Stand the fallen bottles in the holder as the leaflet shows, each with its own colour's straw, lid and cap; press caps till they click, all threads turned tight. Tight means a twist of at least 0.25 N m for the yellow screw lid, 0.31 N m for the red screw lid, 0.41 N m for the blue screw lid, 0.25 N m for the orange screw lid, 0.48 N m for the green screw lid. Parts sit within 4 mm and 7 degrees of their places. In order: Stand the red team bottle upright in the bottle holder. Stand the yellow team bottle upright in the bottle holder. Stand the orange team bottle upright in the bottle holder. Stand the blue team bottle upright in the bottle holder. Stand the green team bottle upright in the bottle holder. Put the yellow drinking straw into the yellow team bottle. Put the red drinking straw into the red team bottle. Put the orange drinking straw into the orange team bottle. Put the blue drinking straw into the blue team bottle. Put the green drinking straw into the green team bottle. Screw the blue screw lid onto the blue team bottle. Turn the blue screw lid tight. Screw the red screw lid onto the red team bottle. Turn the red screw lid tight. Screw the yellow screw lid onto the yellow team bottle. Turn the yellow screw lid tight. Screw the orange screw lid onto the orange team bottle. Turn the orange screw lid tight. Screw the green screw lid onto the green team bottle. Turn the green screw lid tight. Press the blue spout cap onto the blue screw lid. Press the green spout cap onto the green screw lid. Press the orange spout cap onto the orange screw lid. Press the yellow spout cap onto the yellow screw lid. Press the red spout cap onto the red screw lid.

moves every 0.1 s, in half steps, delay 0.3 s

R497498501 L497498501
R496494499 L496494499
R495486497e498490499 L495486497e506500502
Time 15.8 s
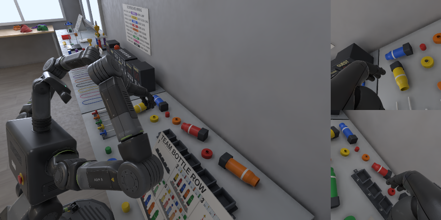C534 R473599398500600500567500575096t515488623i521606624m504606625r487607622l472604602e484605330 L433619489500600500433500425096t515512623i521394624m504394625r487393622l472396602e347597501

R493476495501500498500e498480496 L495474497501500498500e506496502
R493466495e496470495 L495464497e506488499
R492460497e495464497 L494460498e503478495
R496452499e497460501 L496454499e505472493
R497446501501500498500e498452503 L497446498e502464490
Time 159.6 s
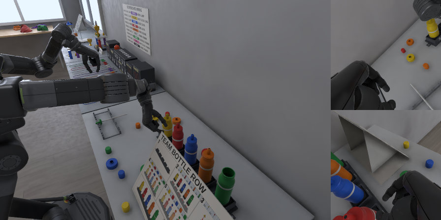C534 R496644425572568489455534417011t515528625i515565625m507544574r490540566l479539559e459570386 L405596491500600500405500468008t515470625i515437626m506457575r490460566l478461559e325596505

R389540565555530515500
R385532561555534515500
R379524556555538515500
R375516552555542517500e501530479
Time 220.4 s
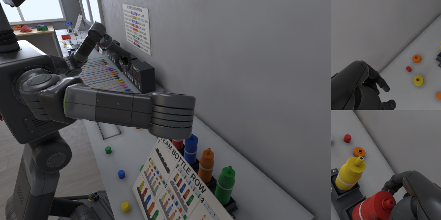C534 R516643423500600500556500583052t515512624i524579625m506579626r490540566l478539559e504559332 L447596493500600500405500468008t515470625i515437626m506457575r490460566l478461559e366596508

R499498501499614499500r500500497l501501497e516522590
R499498501499618499500t505538488i498479496m499479494r500500497e513514607
R499498501499620499500r500500497l500500498e508512613
R497498500499618499500r500500497l500500498
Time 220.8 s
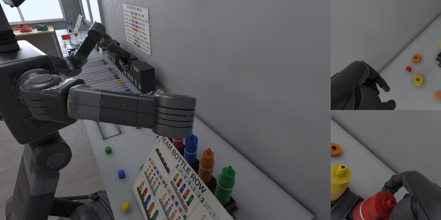C534 R516643423499600500589501546048t514516624i524578625m506579625r490540563l479539556e505562338 L447595493500600500405500468008t515470625i515437626m506457575r490460566l478461559e366596508

R499498499499620499500
R499498499499620499500t505539488r500501497l500501498e490522585
R499498499497618500500e487504582
R497500497499618501500e486478584
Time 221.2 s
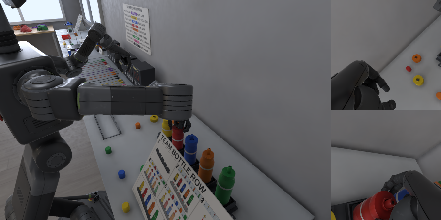C534 R516643424500600500595501468048t515516624i525578625m505578625r490540560l479540554e507566357 L446596494500600500405500468008t515470625i515437626m506457575r490460566l478461559e366597508

R499498499499618501500i497480496r499501499l500501499e486474570
R499498499499620499500e485486553
R499498499499620499500e488500538
R499498499500618500500r500501499l500500499
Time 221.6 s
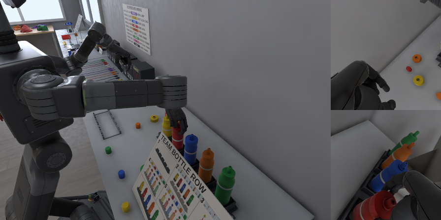C534 R516643424500600500542500409048t515515624i525578625m505578625r490541557l479541552e505567373 L446595494500600500405500468008t515470625i515437626m506457575r490460566l478461559e366597508

R500498497500618500500
R497498497501618501500
R497500497500616500500
R497498497500618500500
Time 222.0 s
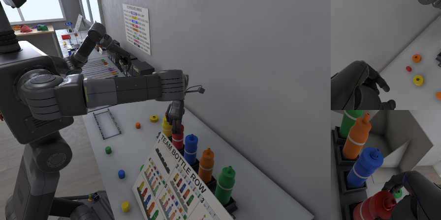C534 R516643424500600500463500407048t515515624i524578625m505578625r490542556l478542551e503565381 L446596494500600500405500468008t515470625i515437626m506457575r490460566l478461559e366597508

R497498497500618500500
R497500497500616500500
R497498497503618500500
R497498497503612500500
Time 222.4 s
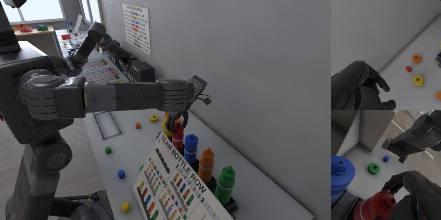C534 R516643424500600500407500462048t515515624i524578625m505578625r490542556l478542551e505570375 L447596493500600500405500468008t515470625i515437626m506457575r490460566l478461559e366597508

R497498497501588501500
R497498500501556501500
R496498501501538499500
R496498501501532499500
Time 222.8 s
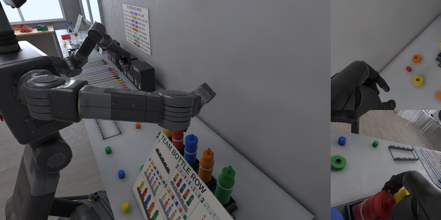C534 R516643423500600500407500538048t515515624i524578625m505578625r490542556l478542551e507571356 L447595493500600500405500468008t515470625i515437626m506457575r490460566l478461559e366597508

R497498500500532500500
R497498500500534500500
R499498499501534499500
R499496499501532499500
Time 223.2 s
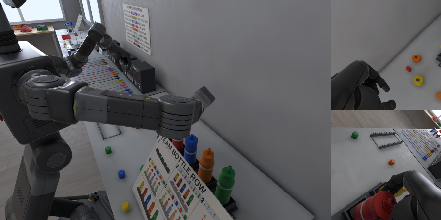C534 R516644423500600500421500561048t514515624i524578625m505578625r490542556l478542551e506570347 L447596493500600500405500468008t515470625i515437626m506457575r490460566l478461559e366597508

R499496501501526499500
R499498501500520500500t512538489m500479494r500501500
R499498501500514500500
R497498500500496500500t514539488
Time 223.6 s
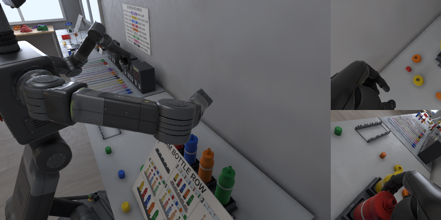C534 R516644423500600500435500576047t509516624i525577625m506579625r490542556l478542551e506569341 L446595493500600500405500468008t515470625i515437626m506457575r490460566l478461559e366597508

hold
Rt515539488
hold
hold
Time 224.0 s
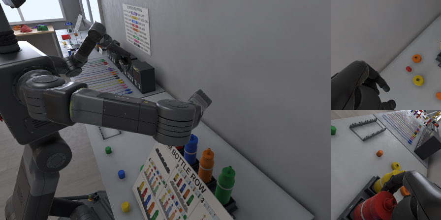C534 R516644423500600500437500578047t510516624i525577625m507579625r490543556l478542551e505569340 L447596493500600500405500468008t515470625i515437626m506457575r490460566l478461559e366597508

R499498499500500500500t508523496i497489498m499488497
Rt501502500i500499500m500499500
R497498500t500499500i500501500m500501500
Rt500499500i500501500m500501500
Rt501499500i500502500m500502500
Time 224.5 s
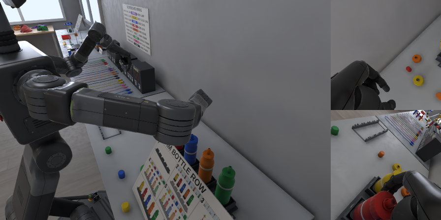C534 R516644423500600500436500577048t511515624i525577625m507579625r490543556l478542551e505569340 L447595493500600500405500468008t515470625i515437626m506457575r490460566l478461559e366597508

Rt501498500i500503500m500502500
Rt503493500i499508500m500507500r500499502l500499501
R497496500t503495500i499506500m500505500r500500504l501498505
Rt503498500i499501500m499502500r500499504l501499504
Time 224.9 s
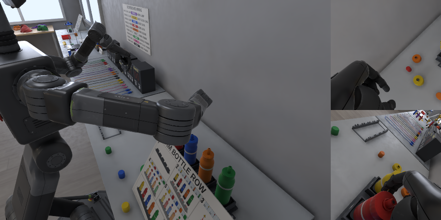C534 R516644423500600500437500577053t510512624i525580625m507582626r490543556l478542551e505569340 L447596493500600500405500468008t515470625i515437626m506457575r490460566l478461559e366597508

Rt502501500m499497500r500497504l501499506
R497492500t501497500i499503500m499502500r500497504
R497464500504500499500t501492500i499510500m500508500r500499505l500499504
R493434502508502497500t501492500m500509500l500500502
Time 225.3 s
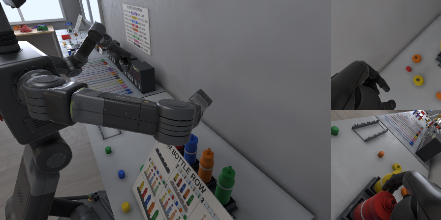C534 R516643423500600500437500577063t514508624i524585626m507586626r490542560l479540555e505569340 L447596493500600500405500468008t515470625i515437626m506457575r490460566l478461559e366597508

R483420509523506497500
R469428517535512495500
R450444535549518495500t500499500
R434456553556520493500
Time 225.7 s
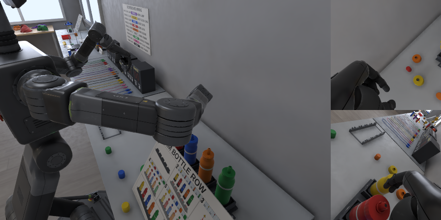C534 R515635424501600504437498578078t515501624i523593626m506593626r490540565l479539559e505567338 L447596493500600500405500468008t515470625i515437626m506457575r490460566l478461559e366597508

R422464569565526493500
R418466582568530493500
R417466589565536496500
R418464593558538498500e519510558
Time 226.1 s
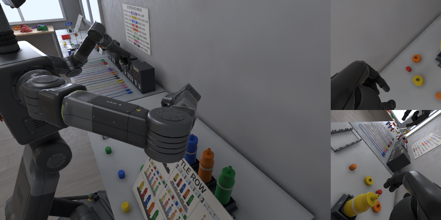C534 R506625433508593536446474580080t515499624i523594626m506594626r490540566l479539560e502567326 L447595493500600500405500468008t515470625i515437626m506457575r490460566l478461559e366597508

R417464600548540502500e530508599
R420474606535544506500e529524637
R426492614523548514500e518538671
R437518617510550518500e497556684
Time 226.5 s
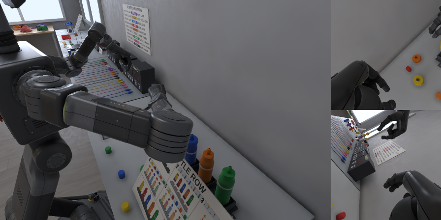C534 R491617452523571567464442573080t515499624i523594626m506594626r490540566l479539560e502570328 L447596493500600500405500468008t515470625i515437626m506457575r490460566l478461559e366597508

R455554610495550526500e476562677
R475584595482550533500e460562653
R497602575472548540500e455548624
R511610561464546546500
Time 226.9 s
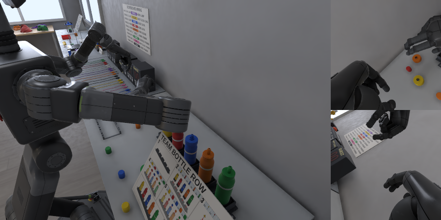C534 R479617474538565566494431572080t515499624i523594626m506594626r490540566l479539560e506576358 L447596494500600500405500468008t515470625i515437626m506457575r490460566l478461559e366597508

R521606548460542547500
R522600541458538549500
R519590535463530544500e460512564
R517582531465526539500e460510559
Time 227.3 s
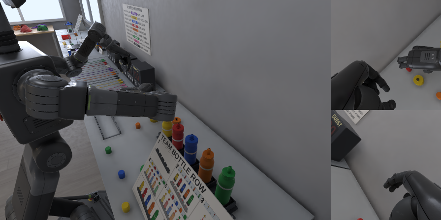C534 R479638487533586538536451579080t515499624i523594626m506594626r490540566l479539560e498586384 L446596494500600500405500468008t515470625i515437626m506457575r490460566l478461559e366597508

R515572522471520533500e463510550
R509564514475516529500e464514543
R504540507485510519500
R501518501
